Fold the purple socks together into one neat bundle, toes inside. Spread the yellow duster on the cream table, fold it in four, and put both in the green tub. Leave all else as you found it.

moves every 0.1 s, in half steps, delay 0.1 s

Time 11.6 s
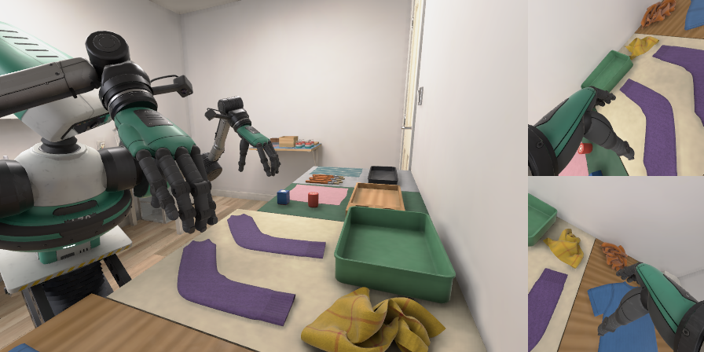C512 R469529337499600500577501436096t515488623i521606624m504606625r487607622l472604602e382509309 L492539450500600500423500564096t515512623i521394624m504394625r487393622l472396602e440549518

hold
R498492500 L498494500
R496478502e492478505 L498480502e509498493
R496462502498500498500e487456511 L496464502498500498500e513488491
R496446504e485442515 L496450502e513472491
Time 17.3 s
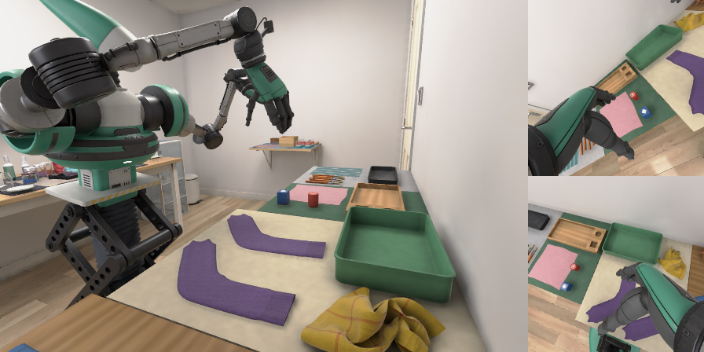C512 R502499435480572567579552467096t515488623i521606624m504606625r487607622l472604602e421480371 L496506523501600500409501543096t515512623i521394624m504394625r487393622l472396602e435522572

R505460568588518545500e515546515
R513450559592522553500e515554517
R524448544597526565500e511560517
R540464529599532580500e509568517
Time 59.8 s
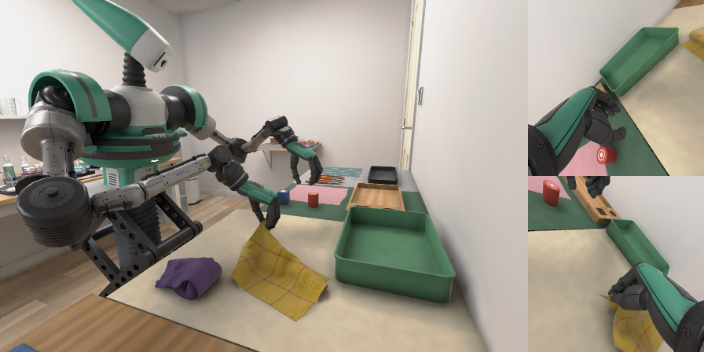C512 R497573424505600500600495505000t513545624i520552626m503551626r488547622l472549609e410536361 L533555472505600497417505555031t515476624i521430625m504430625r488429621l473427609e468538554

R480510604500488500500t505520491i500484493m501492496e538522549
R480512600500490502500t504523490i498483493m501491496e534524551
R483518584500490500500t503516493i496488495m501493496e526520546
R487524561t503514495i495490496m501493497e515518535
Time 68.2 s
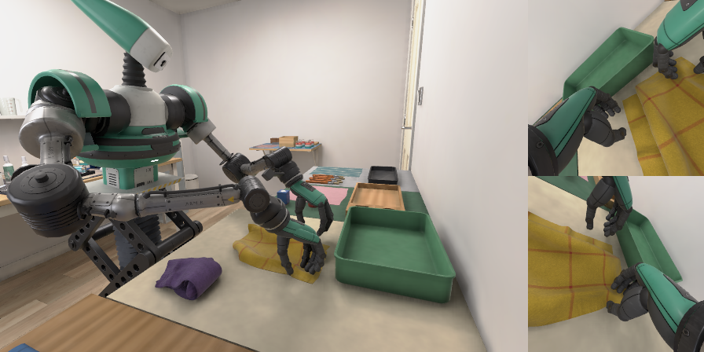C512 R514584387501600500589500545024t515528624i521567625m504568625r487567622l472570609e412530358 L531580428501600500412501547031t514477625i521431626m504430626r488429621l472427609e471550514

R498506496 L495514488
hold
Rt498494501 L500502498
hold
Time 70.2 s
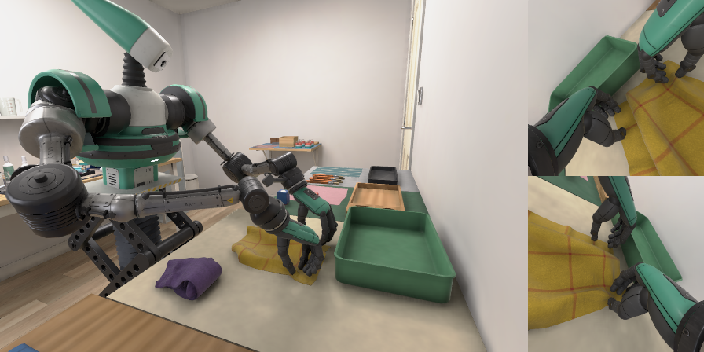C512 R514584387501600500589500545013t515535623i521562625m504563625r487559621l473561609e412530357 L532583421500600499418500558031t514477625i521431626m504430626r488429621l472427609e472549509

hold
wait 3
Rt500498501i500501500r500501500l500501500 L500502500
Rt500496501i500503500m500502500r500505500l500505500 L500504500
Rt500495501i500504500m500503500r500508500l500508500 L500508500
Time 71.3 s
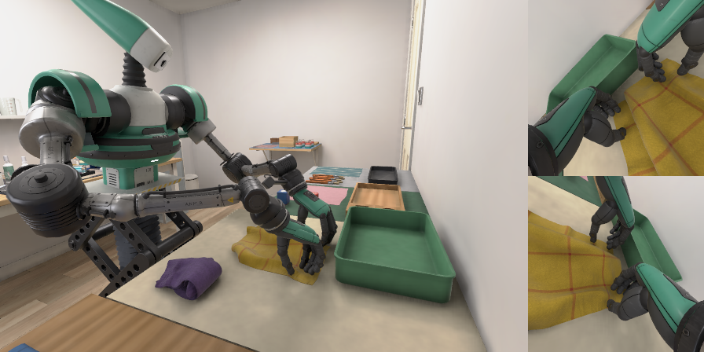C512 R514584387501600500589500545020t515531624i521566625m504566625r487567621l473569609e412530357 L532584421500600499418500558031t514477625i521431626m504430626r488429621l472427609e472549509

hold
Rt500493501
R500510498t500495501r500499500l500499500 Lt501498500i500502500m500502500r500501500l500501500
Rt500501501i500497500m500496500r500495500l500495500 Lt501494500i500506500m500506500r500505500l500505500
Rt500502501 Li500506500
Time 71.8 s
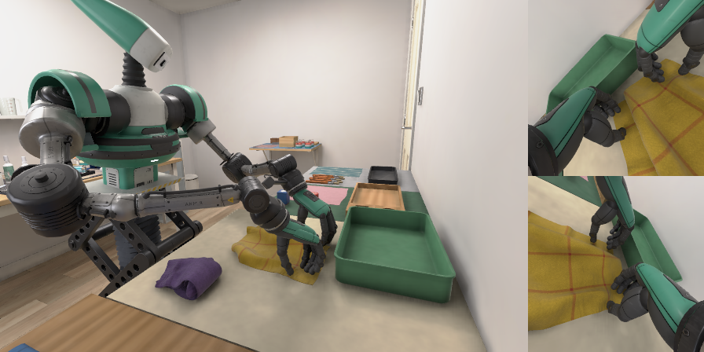C512 R514584387501600499589500545023t515529624i521567625m504566625r487566621l473569609e412530358 L532584421500600500418500558030t514476624i521432626m504431626r488430621l472428609e472549509

Ri500496500m500496500r500495500l500495500 Lt501494500i500507500m500506500r500505500l500505500
Rt500504500i500496500m500496500r500495500l500495500 L502510498t501495500i500507500m500506500r500505500l500505500
R500508498t500504500i500496500m500496500r500495500l500495500 Lt501495500i500507500m500506500r500505500l500505500
Rt500505500i500496500m500495500r500495500l500495500 L502508500t501495500i500507500m500506500r500505500l500505500
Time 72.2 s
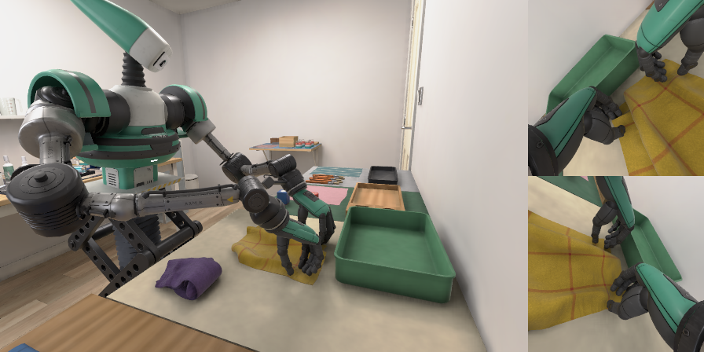C512 R514584387500600499589500545015t515531624i521562625m504560625r487559622l472562609e412530358 L532584421500600499418501558016t514471625i521440626m504439626r488437622l472435609e472549509

Rt500505500i500496500m500495500r500495500l500495500 Lt501494500i500507500m500506500r500505500l500505500
Rt500505500i500496500m500495500r500495500l500495500 Lt500494500i500508499m500506500r500505500l500505500
R500510498t500506500i500496500m500495500r500495500l500495500 Lt500493500i500508498m500506500r500505500l500505500
Rt500506500i500496500m500495500r500495500l500495500 L502510500t500493499m500506499r500505500l500505500
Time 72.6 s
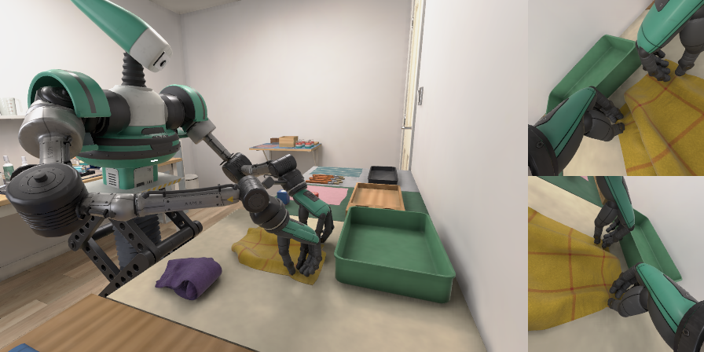C512 R514584387500600499589500545005t514535625i521557625m504554625r487553622l472555609e412530357 L532584421500600499418501558004t515466625i521448626m504447626r488443622l472441609e472549509

Rt501506500i500496500m500495500r500495500l500494500 L502510500t500497499m500506500r500505500l500505500
R502508500t501507500i500495500m500495500r500496500 Lt501487496i499507498m500502499r500508500l501507500
Rt501504500i500495500m500496500 Lt502476491i499512495m501504497
Rt501502499i500494499 Lt504465485i498517492m501506496
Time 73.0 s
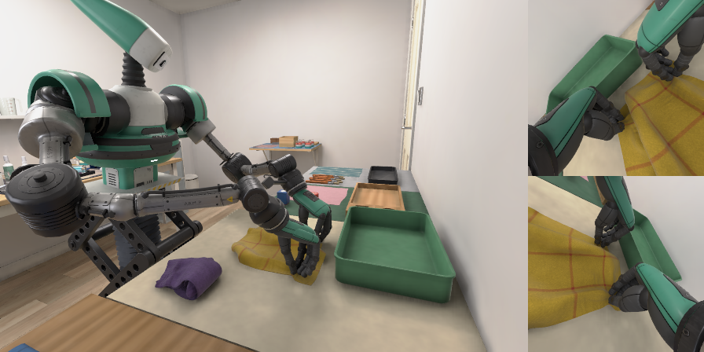C512 R514584387501600499589500545000t514540626i521553626m504549626r487548622l472549609e412530357 L532584421500600499418501558000t515465625i521451625m504451625r487451622l472449609e472549509

Rt501506498i500497499 Lt504465484i498518492m501507496
R500510498t502519494i499492497m500496498
Rt504530488i498487494m501493496
Rt505535484i498483492m501491495 Li498518491m500507496
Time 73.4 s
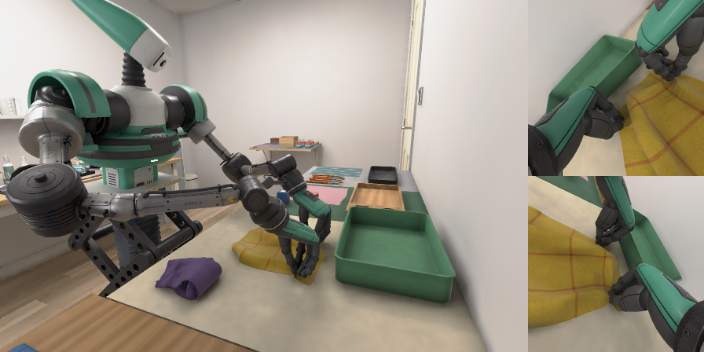C512 R514584387501600499589500545000t514543625i521551626m504548626r487547622l472548609e412530357 L532585421500600499418501558000t514462625i520451625m505451625r488453622l473451609e472549509

L502508502
hold
hold
R500500500 L502500504
R498490500 L503490508
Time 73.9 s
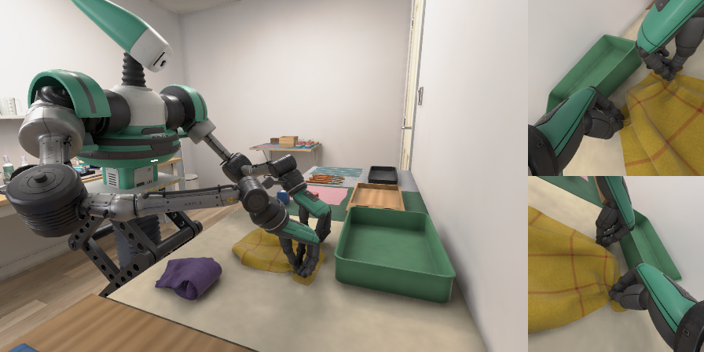C512 R514584387501600499589500545000t513548624i521551626m504547625r487547622l472548609e412530357 L532585421500600499418501558000t514462624i522451625m505451625r488453622l473451609e472549509

R498476502 L503474512
R498462504 L501464514
R498464504 L499466514
R498476502 L499476510
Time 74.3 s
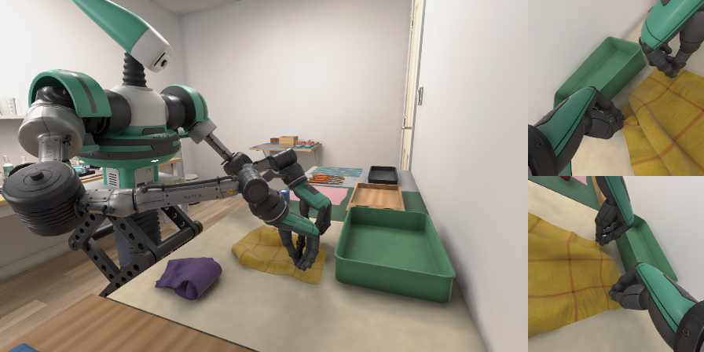C512 R514579387501600499589500545000t513548623i521551626m503548626r487547622l472548609e411529356 L532579424500600499418501558000t514462624i522451625m505451625r488453622l473451609e473549511

R498490500 L500486504
Rt502495501i500499500m501502499r500504500l500504500
hold
Ri500498499
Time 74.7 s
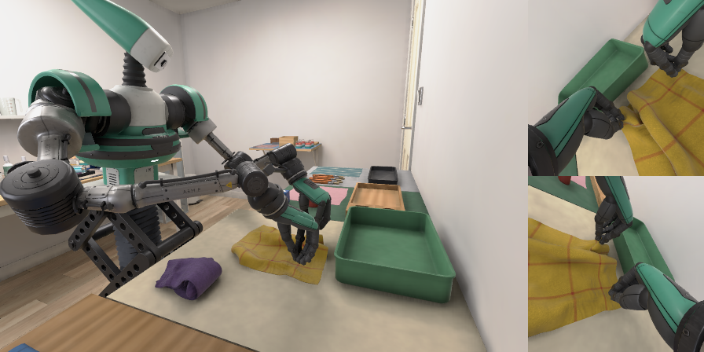C512 R513577387500600500589500545000t514546624i521553626m504549626r487549622l472550609e411528356 L532577424500600499418500558000t514462624i522451625m505451625r488453622l473451609e473548512

Rt502503498i500495498m500500499
Rt501503498i500497499m499500500
Rt501501499i500499500m499501501
hold
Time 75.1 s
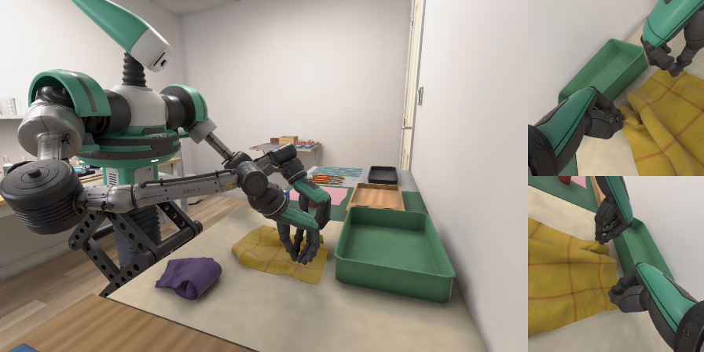C512 R513577387500600500589500545000t514544623i521550626m504549625r487551622l472552609e411528356 L532577424500600499418500558000t514462624i522451625m505451625r488453622l473451609e473548512

hold
Ri500499499m500501500
hold
Rt501501499
Rt501501499i501501500
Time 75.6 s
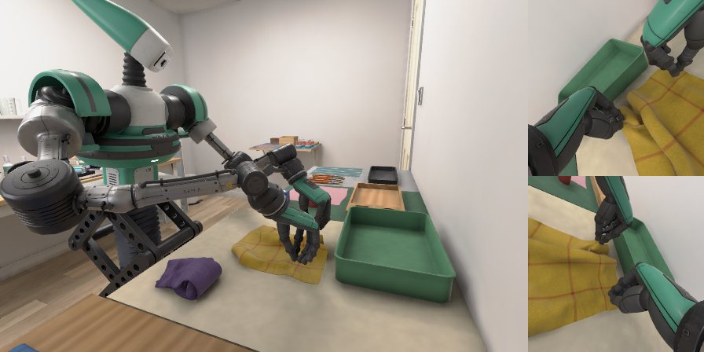C512 R513577387500600500589500545000t513543624i521549625m503551625r487551622l472552609e411528356 L532577424500600499418500558000t514462624i522451625m505451625r488453622l473451609e473548512

hold
Rt501503499m500499500
R500500500500502500500t501502499i501505502m500500499r500501500l500501500
R500500500500506500500t501493501i501511503m499508501r500508501l499507501 L500500502
R502500500500514500500t501480501i502521502m499515501r500520501l499516501 L500500506500502500500
R502500500502524500500t501474501i500524500m501524501r500523500l501519500 L503498508
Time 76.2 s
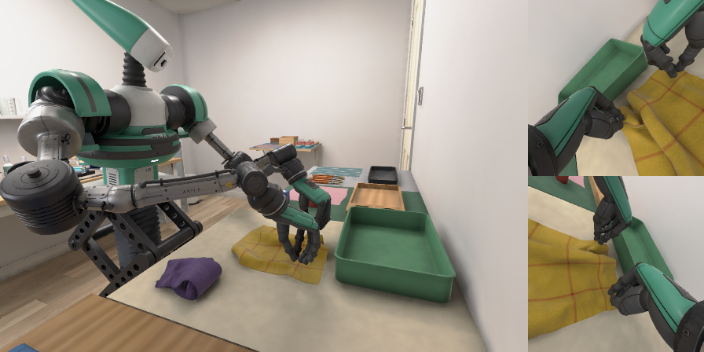C512 R514577387500600500591500542002t514539623i523556627m503555626r487556622l471557610e411528356 L532577425500600499418500558000t514462624i522451625m505451625r488453622l473451609e473548512

R502500500502534500500i499517499m501517499r500515499l501515499 L503496510500502500500
R504500498500538500500i498510498m501510499r500508499l501509499 L503496512500504500500
R504500498500538500500t500497500l500507499 L503498514
R504502498500536500500i499501499 L503498512500502498500
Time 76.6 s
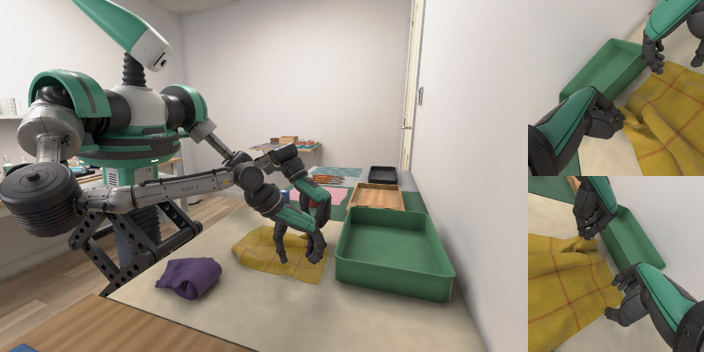C512 R514577387500600500598499520045t514516624i522576626m504575625r487576622l472575609e410529356 L533577427500600500420500560000t514462624i522451625m505451625r488453622l473451609e473548514

R504504498500532500500t500501500 L503498510500502498500
R504508500500524500500 L503498508
R502510500500514500500t501501500i500499500
R502514500
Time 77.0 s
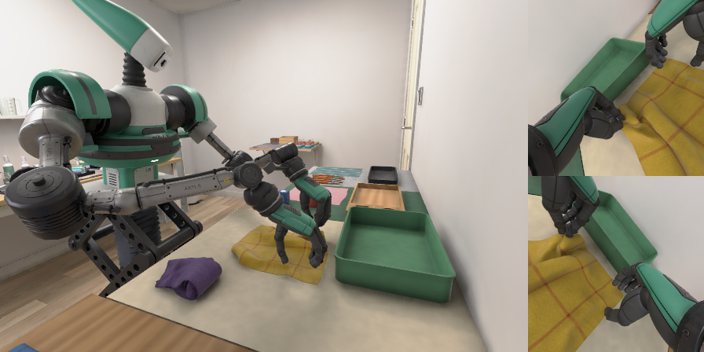C512 R515578387501600500600499499045t514517624i521577626m504576625r487577622l472579609e411531358 L533576429501600500420501560000t514462624i522451625m505451625r488453622l473451609e473548516

R500516500
R500516500
R500514500 L500498500
R500510500
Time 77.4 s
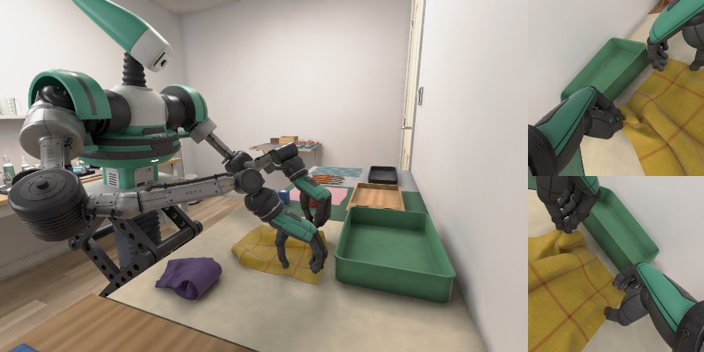C512 R515582387501600500600499498044t515517624i521576626m504576625r487577622l472579609e411532358 L533576429501600500420501560000t514462624i522451625m505451625r488453622l473451609e473548516

R500506500
hold
hold
R500500500
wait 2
R500502500
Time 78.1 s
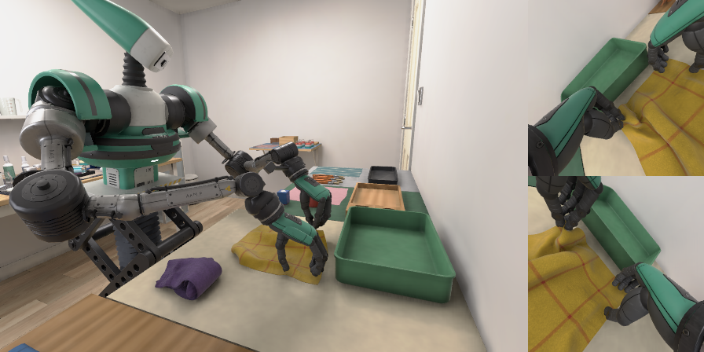C512 R515583387501600500600499498044t515517624i521576626m504576625r487577622l472579609e411533359 L533576429501600500420501560000t514462624i522451625m505451625r488453622l473451609e473548516

R500506500
R500508500
R500508502
R500508502
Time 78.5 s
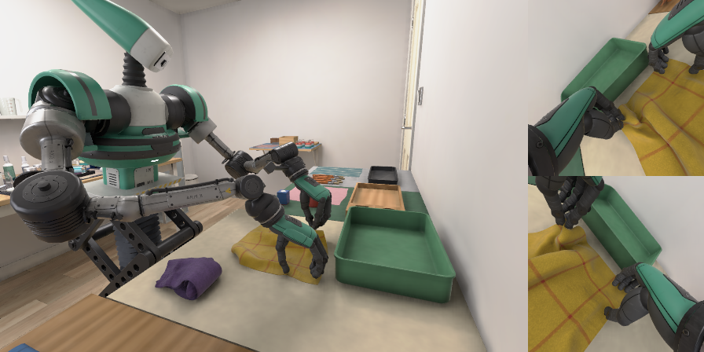C512 R516584387501600500600499498044t515517624i521576626m504576625r487577622l472579609e411533359 L533576429501600500420501560000t514462624i522451625m505451625r488453622l473451609e473548516

R498510500t500504500i500496500m500496500r500496500l500495500
Rt500505500i500495500m500495500r500495500l500494500
Ri500495500m500495500r500495500l501494500
Rt501505500i500494500m500495500r500495500l501494500
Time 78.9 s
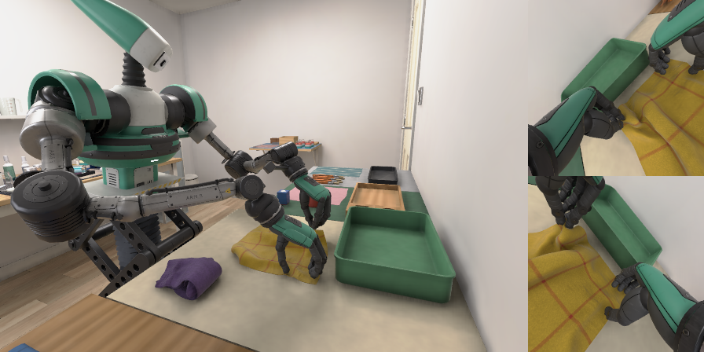C512 R515584387501600500600499498040t514517624i521572626m504572625r487573622l472574609e411533359 L533576429501600499420501560000t514462624i522451625m505451625r488453622l473451609e473548516

Ri500494500m500495500r500495500l500495500
Ri500494500m500495500r500495500l500495500
R500508500t501505500i500494500m500495500r500495500l500495500
Rt501506500i500494500m500495500r500495500l500495500
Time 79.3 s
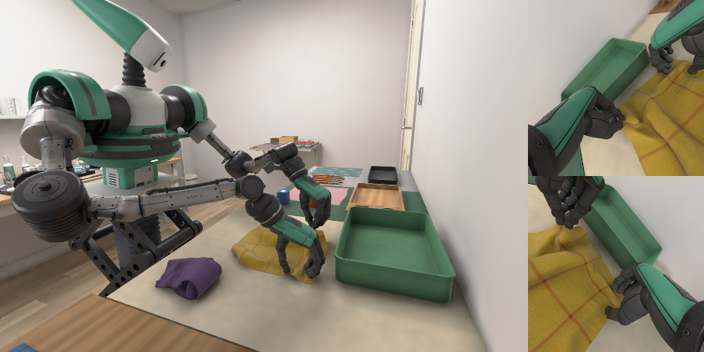C512 R515584387500600500600500498032t514519624i521566626m504566625r487567622l472568609e411533359 L533576429501600499420501560000t514462624i522451625m505451625r488453622l473451609e473548516

Ri500494500m500495500r500495500l500495500
Rt500506500i500494500m500495500r500495500l500496500
Rt500506500i500493500m500495500r500495500l500496500
Rt500507500i500493500m500495500r500495500l500496500
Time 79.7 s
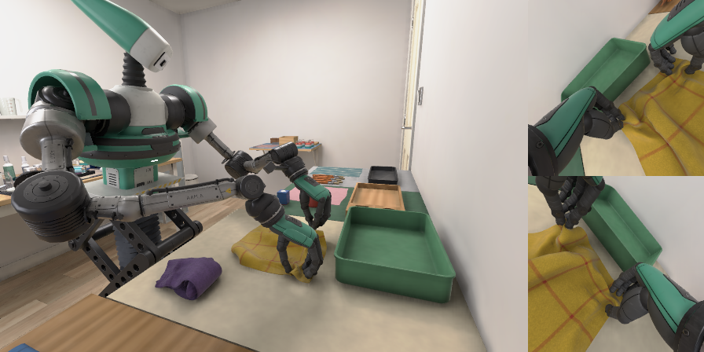C512 R516584387501600500600499498022t515522624i521558626m504559625r487560622l472561609e411533359 L533576429501600499420501560000t514462624i522451625m505451625r488453622l473451609e473548516

Rt501507500i500493499m500495500r500494500l500496500
Rt501507500i500492499m500495500r500494500l500495500
Rt501508500i500494499m500495500r500494500l500495500
Rt500508500i500496499m500494500r500494500l500495500
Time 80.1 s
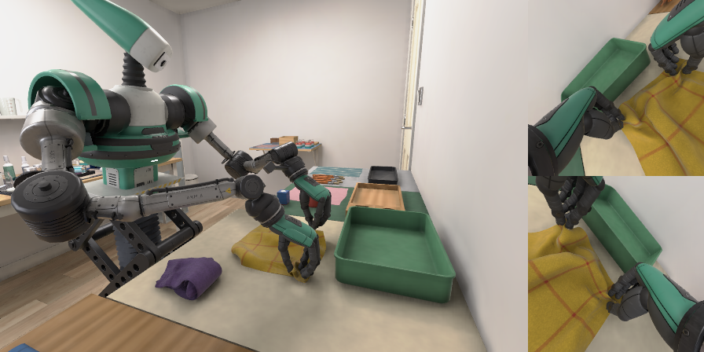C512 R515584387501600500600499498009t515528625i522550625m504553626r487553622l472556609e411533359 L533576429501600499420501560000t514462624i522451625m505451625r488453622l473451609e473548516

Rt500508499m500494499r500495500l500495500
Rt501505499i499498499m500499499l500495500
Rt502518495i499493497m501497498
R500508498t503529489i498488494m501494497
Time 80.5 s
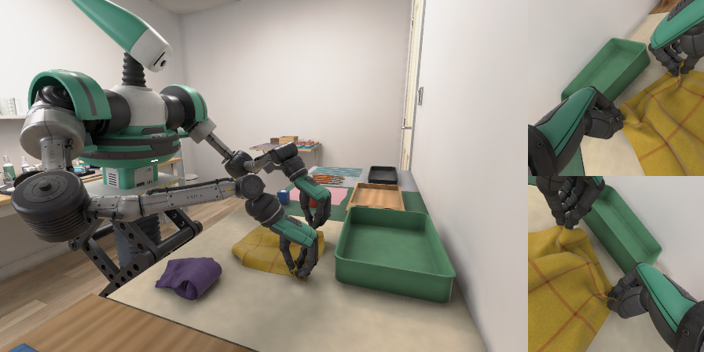C512 R516584387501600500600499498001t515531625i521546624m504549625r487547622l472550609e411533359 L533576429501600499420501560000t514462624i522451625m505451625r488453622l473451609e473548516

Rt504535485i498485492m501492496
hold
hold
hold
R498498502 L500496504
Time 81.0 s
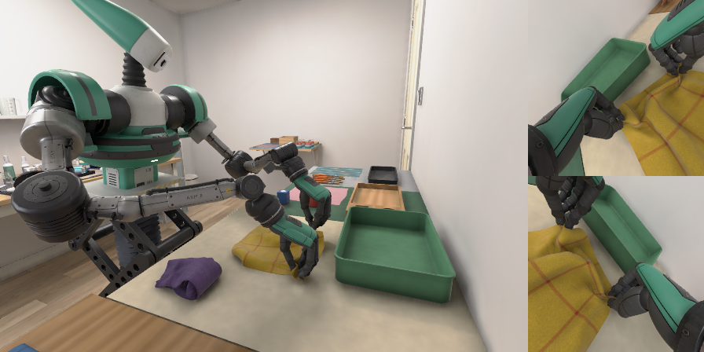C512 R516584387501600500600499498000t515534625i521548625m504548625r487547622l472549609e411533359 L533576429501600499420501560000t514462624i522451625m505451625r488453622l473451609e473548516

R497484508 L501492510
R495462516i498482491 L500484520500496500500
R492442523500502498500 L498476530500494502500
R484428529 L495462543500494502500
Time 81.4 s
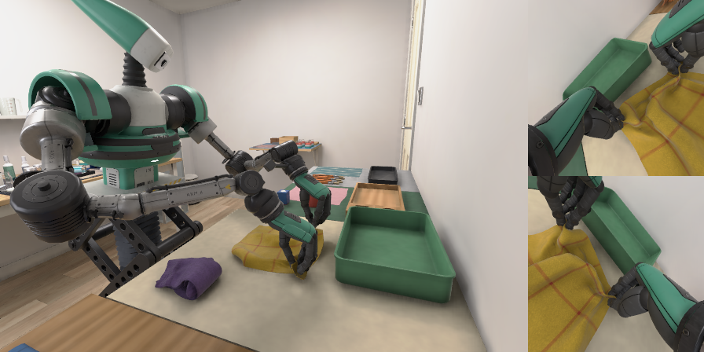C512 R515581388501600500600499498000t515535624i521548625m504548625r487547622l472549609e411533359 L534574431501600499420501560000t514462624i522451625m505451625r488453622l473451609e474548517

R481422536 L490448549500492500500
R475416540 L482434556502490500500
R469414545 L477422560502490502500
R462414547500500504500 L471416562502492504500
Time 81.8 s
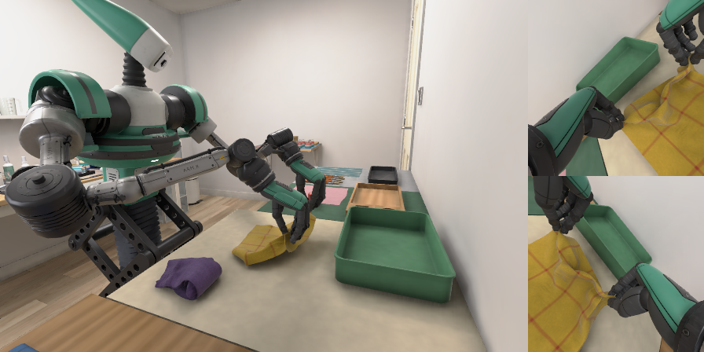C512 R511565396502600500600498497000t515535624i521548625m504548625r487547622l472548609e412530357 L531564440501600499416501555000t514462624i522451625m505451625r488453622l473451609e474547524

R456416552500500506500e520472496 L465416563502492504500
R450420552499500508500 L457420564504492506500
R446422550499498508500 L451422564505492508500
R438430549501498510500 L442428559505494510500e521470532
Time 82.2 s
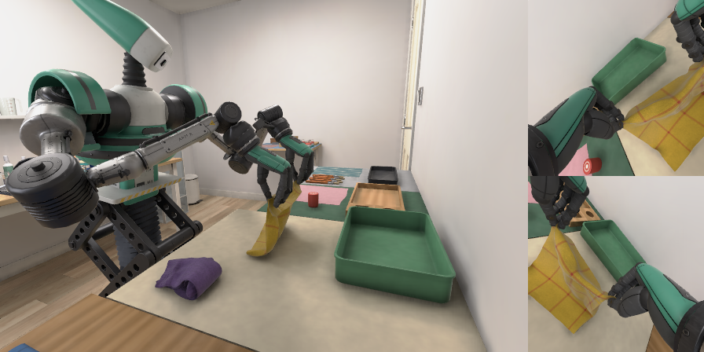C512 R503548406499600500600501497000t515535624i521548625m504548625r487547622l472548609e415525356 L524547453499600500413499549000t514462624i522451625m505451625r488453622l473451609e475544530

R430434548501500510500 L434434553507496509500e528450548
R421444544501500510500 L422444548507498509500e527436558
R415450541501500510500 L415450545507500508500e521432561
R415464537501500510500e507468489 L415462541505500508500e513438557
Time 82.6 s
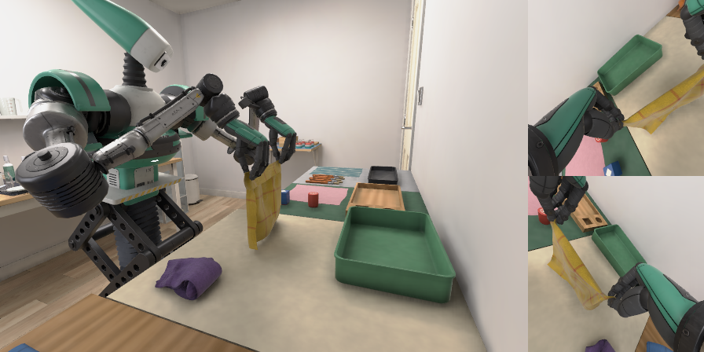C512 R489534416493600500600507497000t515535624i521549625m504548625r487547622l472548609e419521357 L511533464493600503412493546000t514461624i522451625m505451625r488453622l473451609e479535540

R424476532e503454482 L424476534503500508500e504446552
R442496525e494458478 L442496525502500506500e496458548
R461516517500498504500e489470483 L461514515e489466543
R484532505e483482485 L484530505e485474539
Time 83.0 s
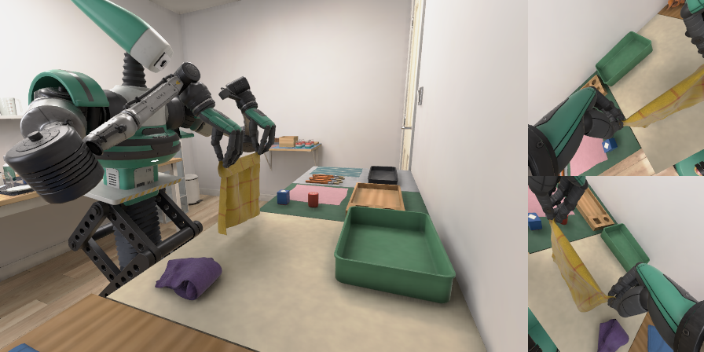C512 R473529423490599500599510497000t515535624i521549625m504548625r487547622l472548609e419514354 L495528471490599505412489546000t514461624i522451625m505451625r488453622l473451609e480524551

R504540498e483498489 L504542498e485480533
R523548490e486512495 L521548490e487494519
R541552483e488518499 L537552483
R552552478 L550552478
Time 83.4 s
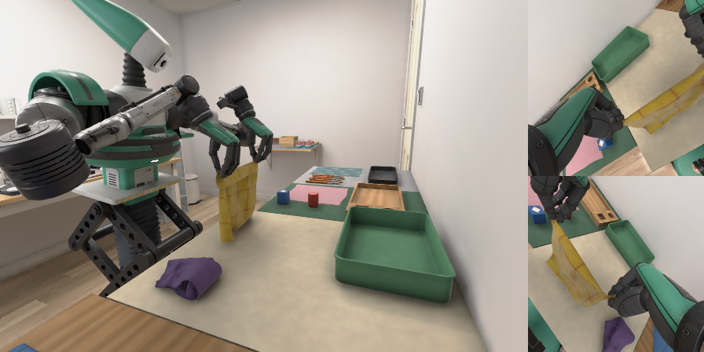C512 R473537423488599500599512498000t515535624i521549625m504548625r487547622l472548609e416513351 L495536471489599506412488545000t514461624i522451625m505451625r488453622l473451609e478520557

R556552475500500498500 L556554473
R560552475500500496500e495528508 L560552473498500498500
R562552473500500494500 L560552473496500494500
R562552473500500494500 L562550471495500492500e496532478
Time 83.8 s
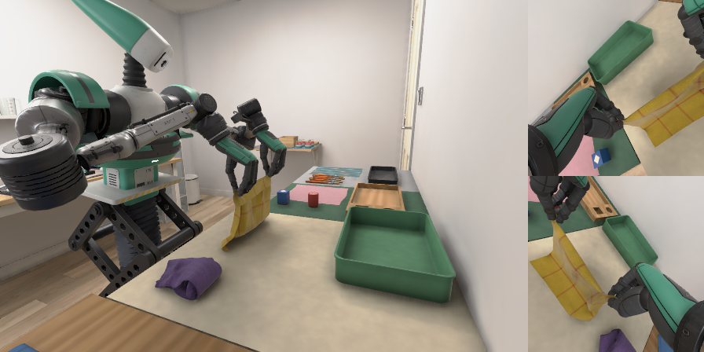C512 R484548418489599500599511498000t515535624i521549625m504548625r487547622l472548609e414517352 L506547467489599506412488546000t514461624i522451625m505451625r488453622l473451609e478524555

R562552473501502492500 L562552471495500492500
R562552475501500492500 L562550471496500494500
R562550475499500492500 L560550473495500492500
R560548475499500490500 L556550473495500492500
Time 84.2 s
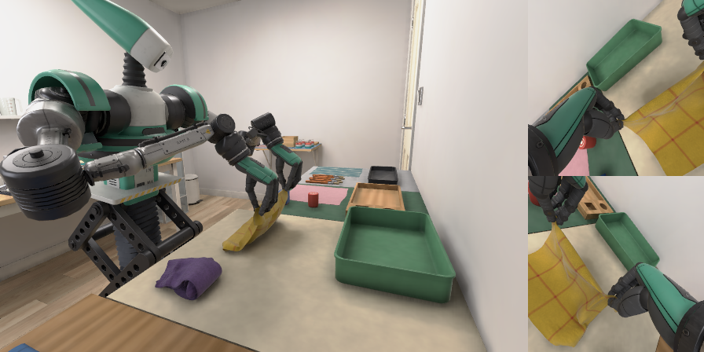C512 R497559412493600500600507498000t515535624i521549625m504548625r487547622l472548609e414522354 L519558461493600503412492546000t514461624i522451625m505451625r488453622l473451609e477530550

R556548477499500490500 L554550476495498492500
R552550478501500492500 L552548474495500492500
R550548478501500492500 L550546474495500492500
R549544480 L546544478
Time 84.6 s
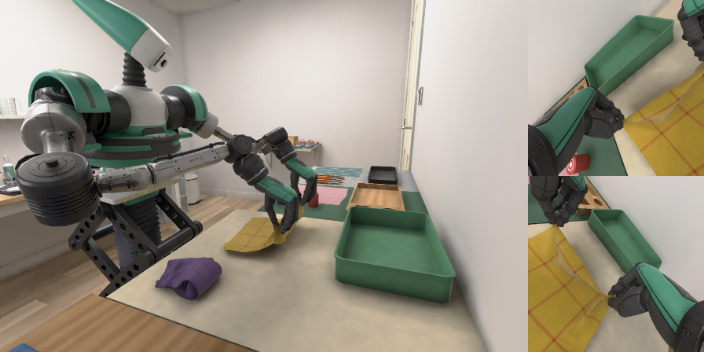C512 R509569407498600500600502498000t515535624i521549625m504548625r487547622l472548609e416525357 L531568456497600501411497546000t514461624i522451625m505451625r488453622l473451609e478534544

R545542482500500496500 L543542481
R535538487 L535538483
R523534490 L525534488
R514526495e507502508 L513526493
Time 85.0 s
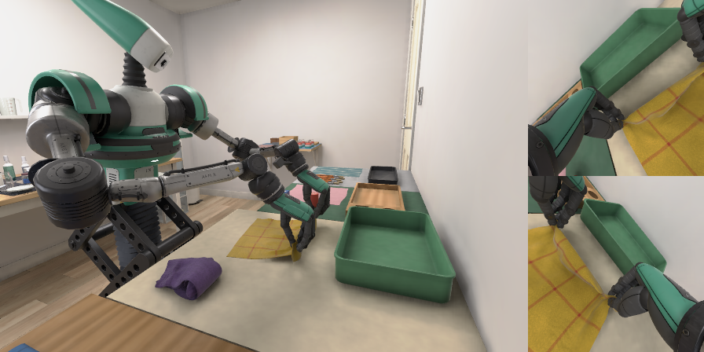C512 R518578403500600500600500498000t515535624i521549625m504548625r487547622l472548609e419528361 L539578452499600500411499546000t514461624i522451625m505451625r488453622l473451609e478537538

R506518498t504531487l500501500 L506516496i497518491r500499500l499500500
Rt502521492i499491496m500500498r500506501l499506501 L500508500t503480491i498509496m499500498r499493501l498494501
Rt501500498i500510501m500511500r499515501l498517502 L498502500500500498500t501501498i499491500m499486501r499479502l498485501
Rt500486500i500518500m500522501r500523500l500524500 Lt501517500i500478500m499482501r499479500l500478500
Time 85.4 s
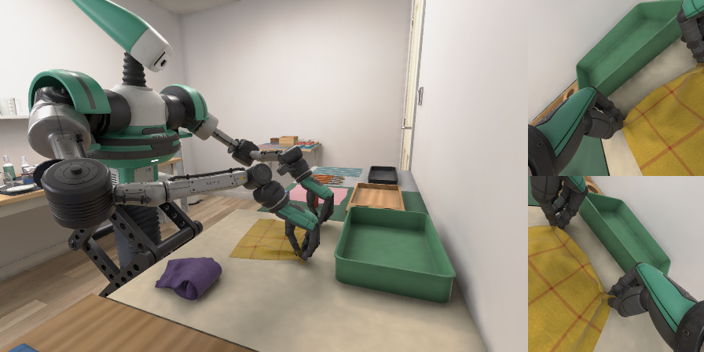C512 R519583402501600500600499498000t515536624i521549625m504549625r487548622l472550609e420529362 L541582451500600500411500546000t514461624i521450625m505451625r487451622l472449609e478538536

Rt500482501i499520500m501519501r500516499l501516499 L500500500t502520501i500478500m500479501r501486499l501484500
Rt500485501i500515499m501513500r501508499 Li500484500m500487500r501492499
Rt500494500i500508500m500506500r501506499l501505499 Lt500506500i500494500r501494499l501494499
Rt500499500l501504500 Li500499500m500499500r500496500
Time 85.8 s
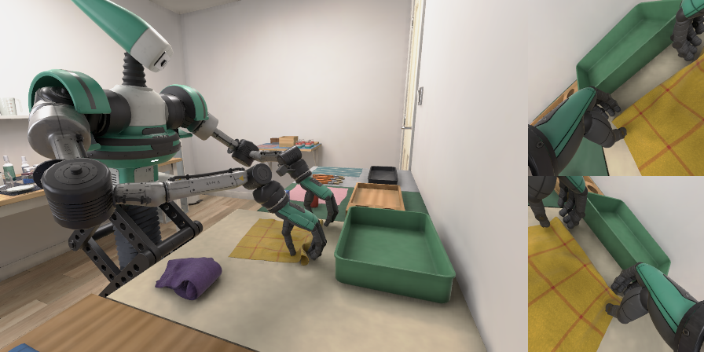C512 R520582402501600500600499498033t515522624i521570625m504570625r487569622l472572609e420529362 L541582451500600500411500546035t515478624i521428625m504428625r487431622l472429610e478538537

Rr500503500 Lr500498500
hold
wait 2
R500488500t500498500i500502500m500501500r500502500l500502500 L498488502t500501500i500499500m500498500r500498500l500498500
R496476500 L494478502
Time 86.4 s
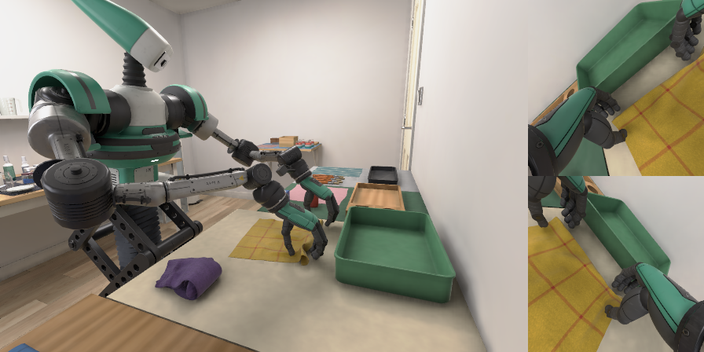C512 R520582402501600500600499498038t515521624i521573625m504573626r487573622l472576609e420529362 L541582451500600500411500546038t515480624i521427625m504427625r487427622l472424609e478538537

R482466503500502500500t500499500m500501500l500501500 L480468506l500499500
R466464507 L461466511500502500500
R443472511500504500500 L431474517500504500500
R425486512500506500500 L410486523500504500500e476492556
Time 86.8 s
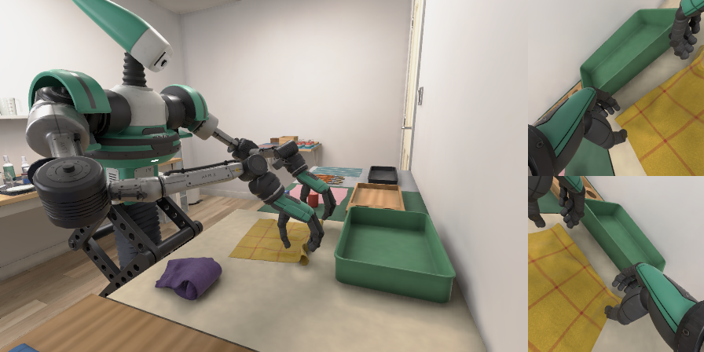C512 R516576403501600500600499497040t515519624i521575625m504574626r487575622l472577609e418527360 L537576452501600500412501547040t515480624i521426625m504425625r487425622l472423609e478537540

R413496515500506500500 L396496528500504500500
R411502515500506500500 L392500529500506500500
R417512515e452502478 L402510526500506502500
R431522513500504502500e461502485 L420520522500504502500
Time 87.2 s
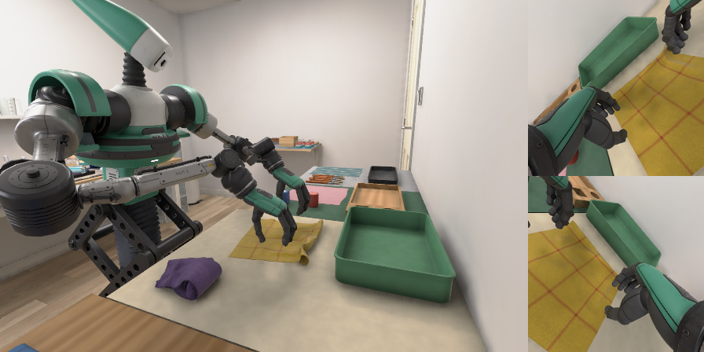C512 R500575406502600500600498493040t515519624i521575625m504574626r487575622l472577609e407528354 L517575457502600499413502550040t515480624i521426625m504425625r487425622l472423609e472536551

R451532512e471506494 L443530517
R467534511 L461534511
R479532508 L477532508
R487522507 L486522505
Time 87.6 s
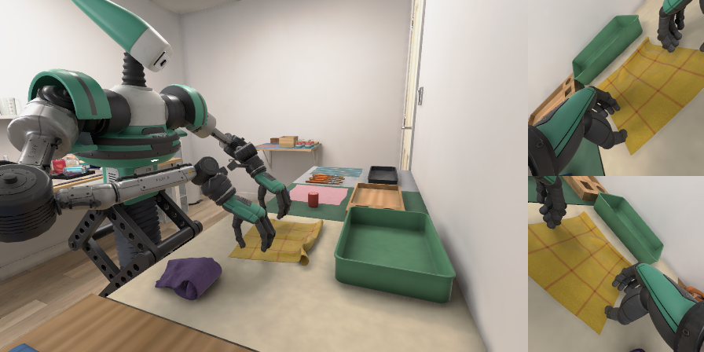C512 R488580409501600500600499491040t515519624i521575625m504574626r487575622l472577609e400529352 L504580461501600499414501551040t515480624i521426625m504425625r487425622l472423609e466535558

R494510502
L498504500
hold
L500500500
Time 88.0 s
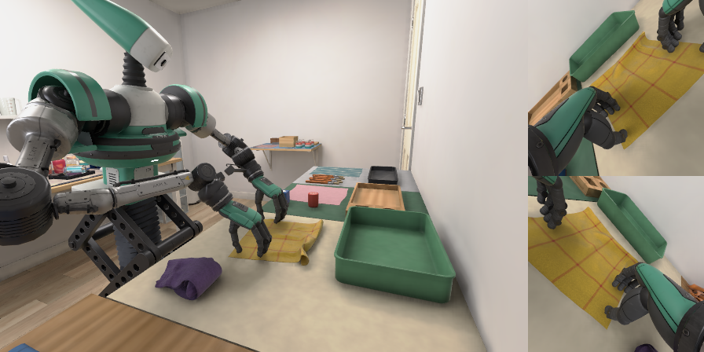C512 R486583409501600500600499491040t515519624i521575625m504574626r487575622l472577609e399530352 L502583462501600500414501551040t515480624i521426625m504425625r487425622l472423609e465536559

hold
R500502500 L500500500
L500502500
R500504502 L500504500
R498504502 L498504500
R494504502 L496504502
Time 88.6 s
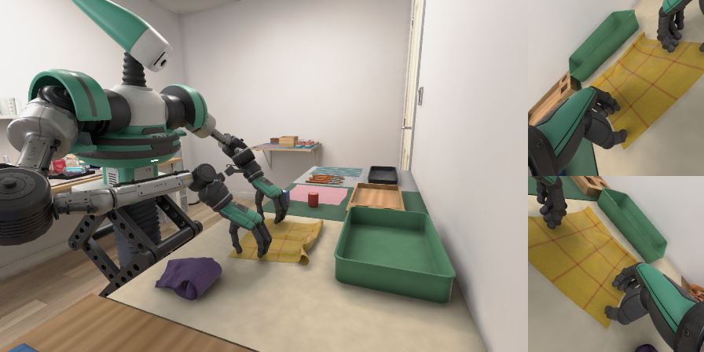C512 R487584409501600500600499491040t515519624i521575625m504574626r487575622l472577609e399531353 L503584462501600500414501551040t515480624i521426625m504425625r487425622l472423609e465536558

R488504505500502500500 L492502505500502500500
R477504510500504500500 L485502509
R467504515t501498500 L479502512500504500500
R461504519500504500500 L473502514500504500500t500501501
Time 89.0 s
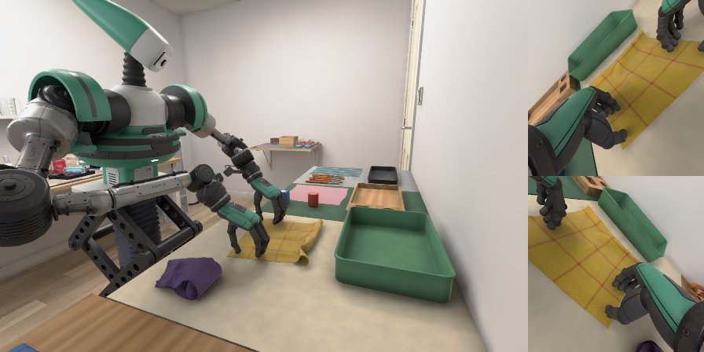C512 R484584410501600500599499490039t515521624i521575625m504574626r487575622l472577609e398531353 L501584463501600500415501552040t515480624i521426625m504425625r487425622l472423609e464535560

R459504519498504500500 L471502516500504500500m500501500
R457504519498504500500t501497501 L469502518500504502500t500502501
R455504520500506502500 L469504518500506502500t500503500
R459506519t501496501 L471504516t500504500
